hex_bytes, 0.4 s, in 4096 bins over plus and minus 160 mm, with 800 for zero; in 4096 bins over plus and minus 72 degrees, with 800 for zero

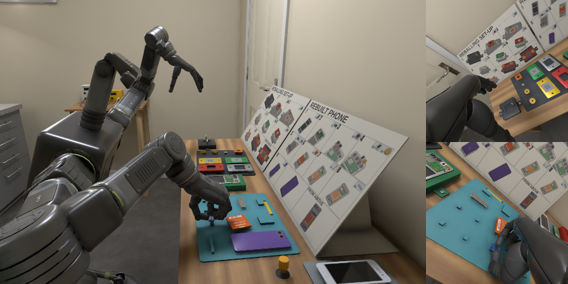R -3 401 591, 0 100 0, 99 0 13, 3, tips 18 33 107, 19 58 108, 7 44 66, -10 40 59, -21 40 54. L -110 147 1126, 0 100 0, -99 0 -13, 96, tips 15 12 123, 21 -106 124, 4 -106 125, -13 -107 122, -28 -104 102. Base. Camera 419, 0 31 95, 100 0 0

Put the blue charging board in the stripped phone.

B1F8216AB7AE7D0823FE680080080080080080080080D7EA7F58147F17FC80A7F08068047FD800800800000800800800800800800800800800800800800800800800800800800
